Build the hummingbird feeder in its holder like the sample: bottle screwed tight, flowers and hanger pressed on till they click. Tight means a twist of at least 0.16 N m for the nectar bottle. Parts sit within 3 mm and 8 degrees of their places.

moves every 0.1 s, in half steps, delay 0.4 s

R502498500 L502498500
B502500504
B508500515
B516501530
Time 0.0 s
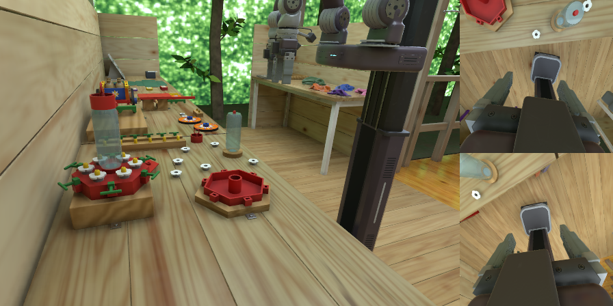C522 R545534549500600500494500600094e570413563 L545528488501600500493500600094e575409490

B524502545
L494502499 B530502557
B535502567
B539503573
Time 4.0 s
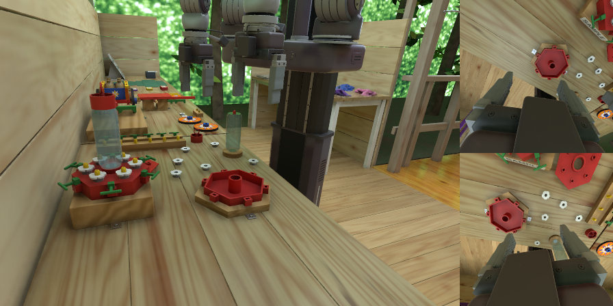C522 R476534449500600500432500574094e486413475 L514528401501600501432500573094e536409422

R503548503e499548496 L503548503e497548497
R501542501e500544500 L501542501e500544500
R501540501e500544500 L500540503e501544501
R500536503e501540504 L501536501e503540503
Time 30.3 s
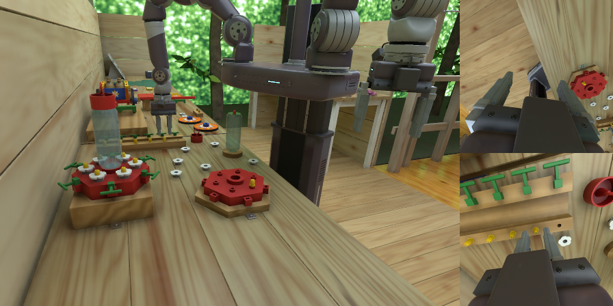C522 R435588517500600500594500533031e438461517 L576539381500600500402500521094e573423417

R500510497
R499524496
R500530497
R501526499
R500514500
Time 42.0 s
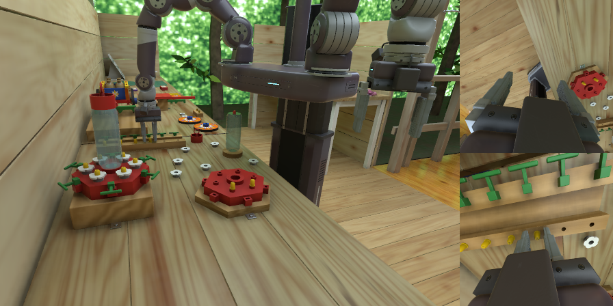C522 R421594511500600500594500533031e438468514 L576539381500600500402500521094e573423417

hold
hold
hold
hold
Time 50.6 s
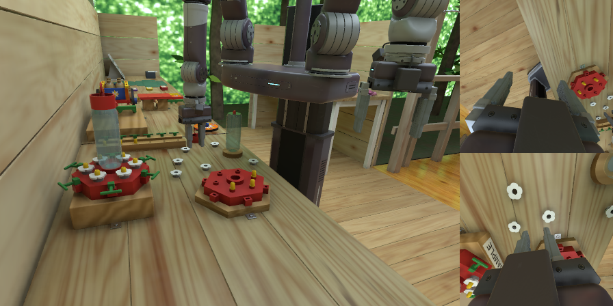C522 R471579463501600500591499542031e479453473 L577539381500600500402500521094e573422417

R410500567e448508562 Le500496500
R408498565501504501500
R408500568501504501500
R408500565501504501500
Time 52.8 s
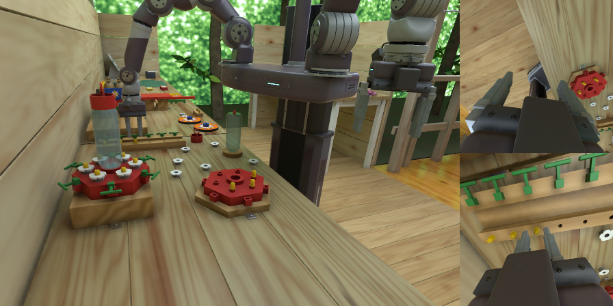C522 R408588507500600500594500533031e438468512 L576539381500600500402500521094e573422417

R500514500
hold
hold
R503498500500500500470
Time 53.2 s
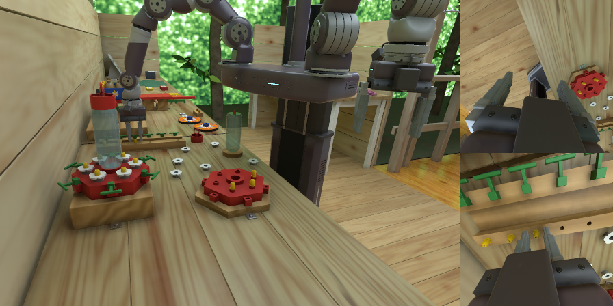C522 R408593506500600500594500533031e438472512 L576539381500600500402500521094e573422417

hold
R501498501
hold
hold
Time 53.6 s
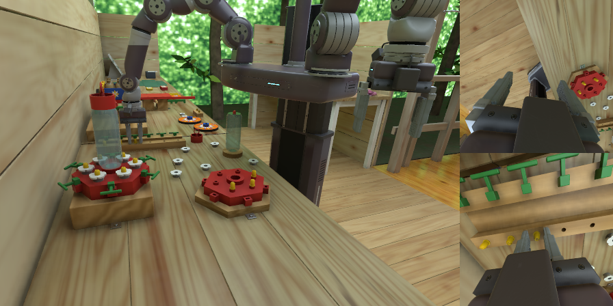C522 R408594506500600500594500533030e437473512 L576539381500600500402500521094e573422417

hold
R501488501
R501476501
R501462501
R504450499
R512440489
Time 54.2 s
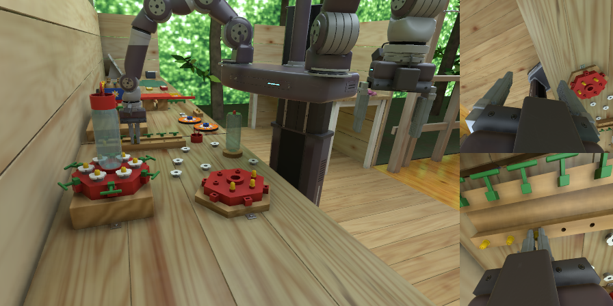C522 R408594506500600500594500533011e437473512 L576539381500600500402500521094e573422417

R523436477
R545444457
R565458437
R578474422
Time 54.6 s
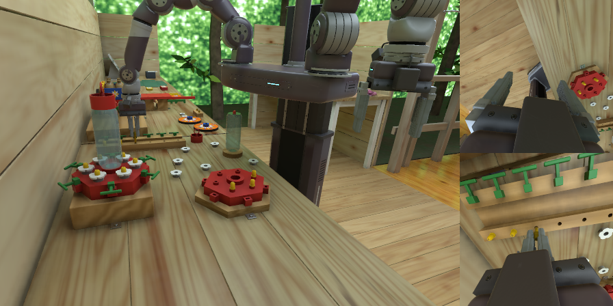C522 R408585506500600500594500533011e439467512 L576539381500600500402500521094e573422417

R581486417
R581494417
R583498416
R583500416
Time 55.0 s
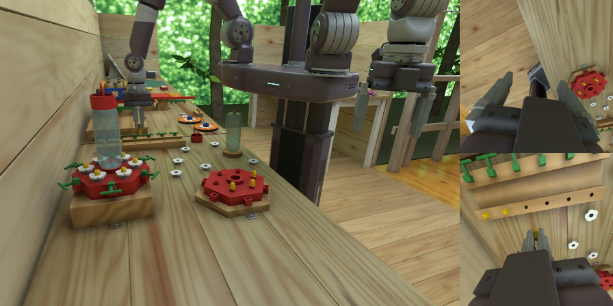C522 R418575496499600500594501533011e446456506 L576539381500600500402500521094e573422417

R583500416
R583500416
R583500416
R581500417
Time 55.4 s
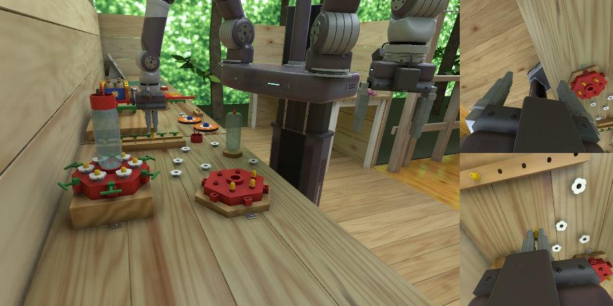C522 R435574478499600501594500533011e456452494 L576539381500600500402500521094e573422417

R583500416
R583500416
R583500416
R581500417
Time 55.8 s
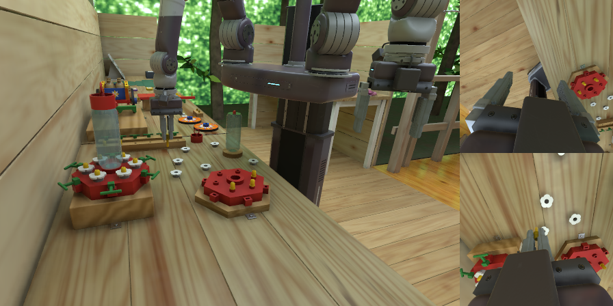C522 R452574461499600501594500533011e467451481 L577539381500600500402500521094e573422417

R581500417
R583502416
R581506417
R571514429
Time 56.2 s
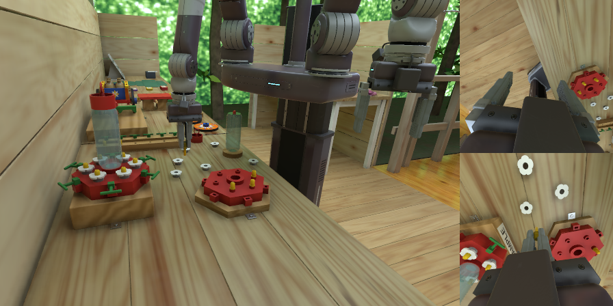C522 R469574443500600501594500533011e479453470 L577539381500600500402500521094e573422417

R557520441
R535524464
R515526484
R504518496
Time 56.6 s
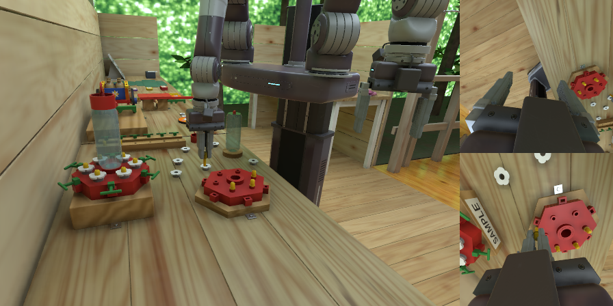C522 R486575426500600501594500533011e491456461 L577539381500600500402500521094e573422417

R501506501
hold
hold
hold
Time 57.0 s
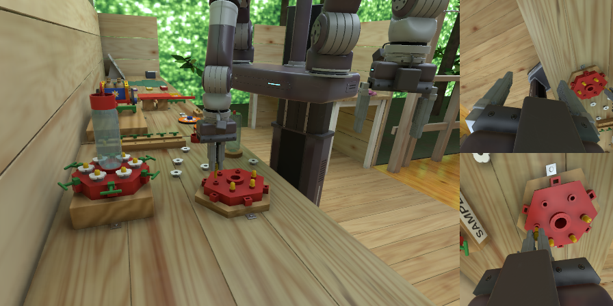C522 R492580419500600500594500533011e496463456 L577539381500600500402500521094e573422417

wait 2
R500502500
R501504499
hold
R501502501
R501508504
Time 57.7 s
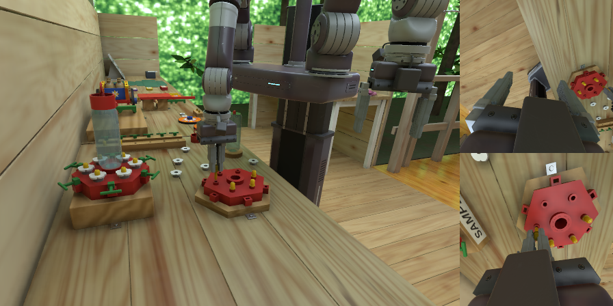C522 R492580419500600500594500533011e496464456 L577539381500600500402500521094e573422417

R501514504
R500510503
hold
hold
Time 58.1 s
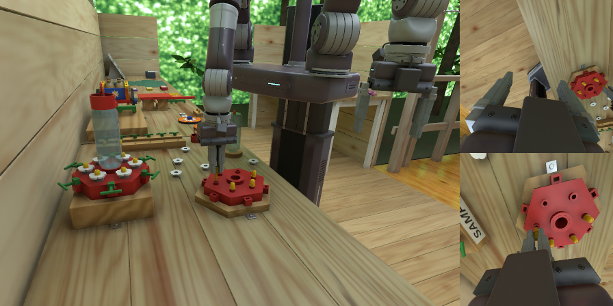C522 R493581419500600500594500533011e496465455 L577539381500600500402500521094e573422417

R500498503
R500500503
R500510503
R500522503
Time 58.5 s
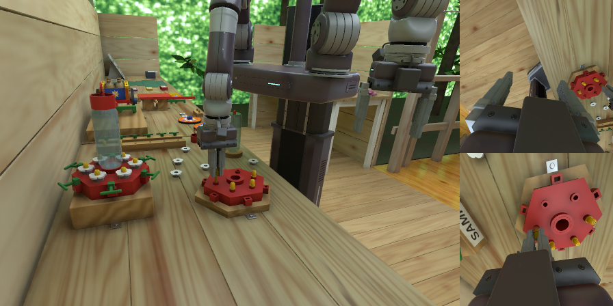C522 R493583419500600500594500533011e496466455 L577539381500600500402500521094e573422417

R500524503
R500520503
hold
R500502503
hold
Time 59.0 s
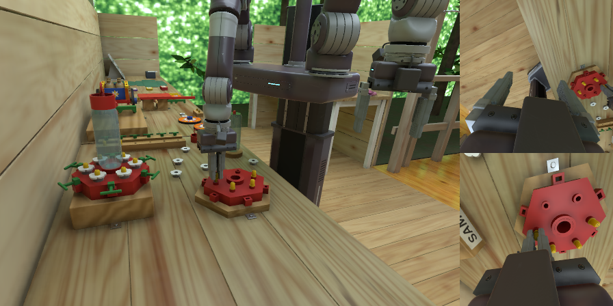C522 R493586419500600500594500533011e496468454 L577539381500600500402500521094e573422417

hold
R500502503500500500512
hold
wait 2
R501494501
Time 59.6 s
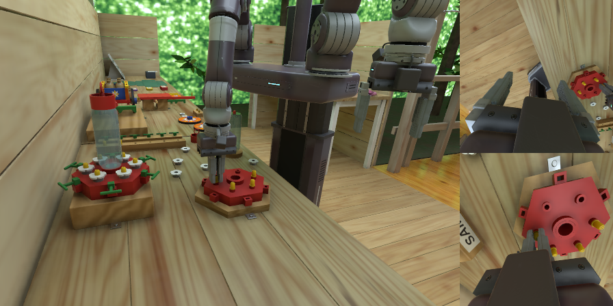C522 R493588419500600500594500533011e496470453 L577539381500600500402500521094e573422417

R501488501
R500480503
R500476503
R494474508
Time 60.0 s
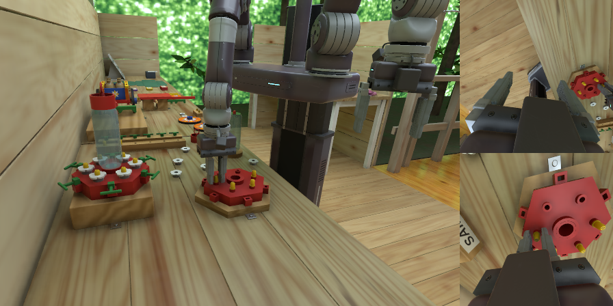C522 R492589419500600500594500533023e496471453 L577539381500600500402500521094e573422417

R483470517
R464472532500500500508
R443478550
R428486567
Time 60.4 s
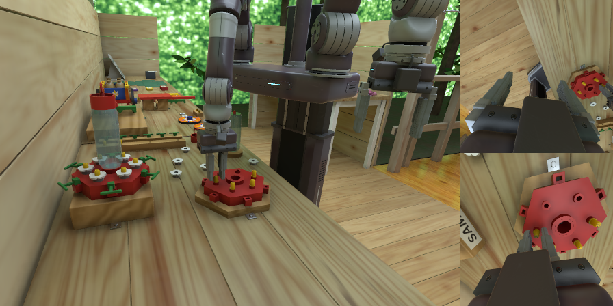C522 R493585419500600500594500533023e496468454 L577539381500600500402500521094e573422417

R419490575
R415494576
R415498576
R416500577
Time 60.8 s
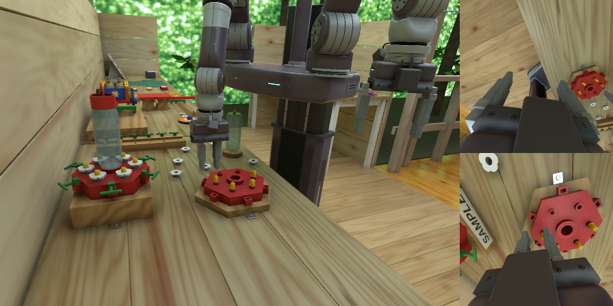C522 R486580425501600500594500533031e491462458 L577539381500600500402500521094e573422417

R416500574
R413500577
R413498577
R415498578
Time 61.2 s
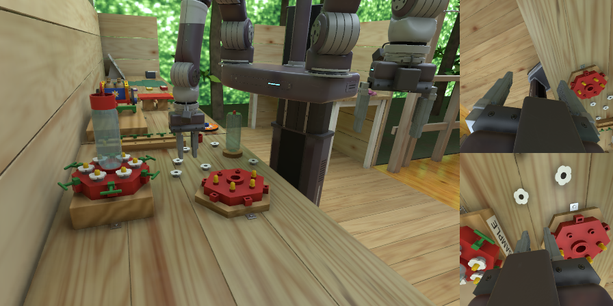C522 R468579440501600499594499533031e479458466 L577539381500600500402500521094e573422417

R413500577
R413500577
R413498577
R413498577
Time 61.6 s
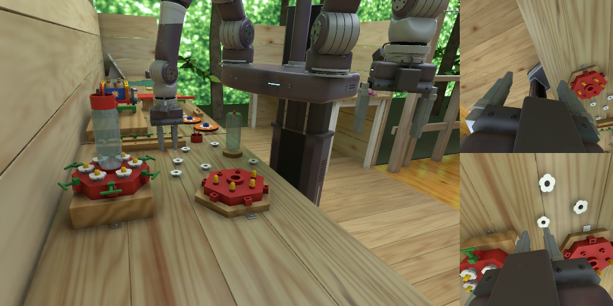C522 R450579455501600499594499533031e466457475 L577539381500600500402500521094e573422417

R415500576
R413500577
R413500577
R413504577
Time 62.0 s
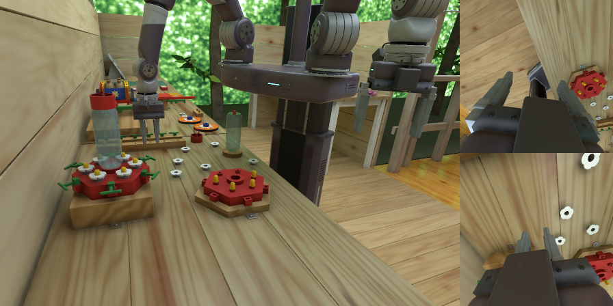C522 R432579470501600499594500533031e454458487 L576539381500600500402500521094e573422417

R415508576
R422516569
R431526561
R451532544
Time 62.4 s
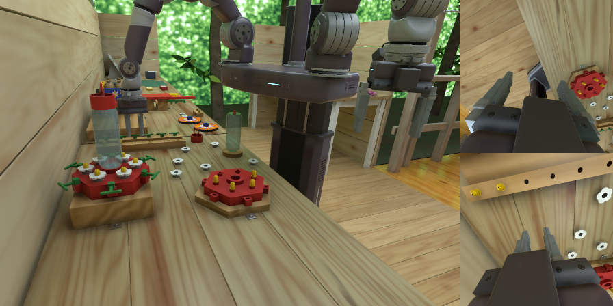C522 R415579485501600499594500533031e445460498 L576539381500600500402500521094e573422417

R473532524
R491524508
R499512501
hold
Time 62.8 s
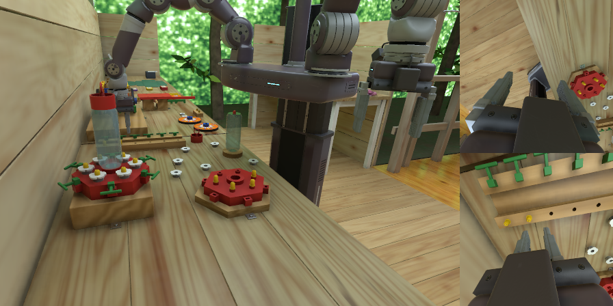C522 R399583499501600499594499533031e437468508 L576539381500600500402500521094e573422417

hold
R501498501
hold
hold
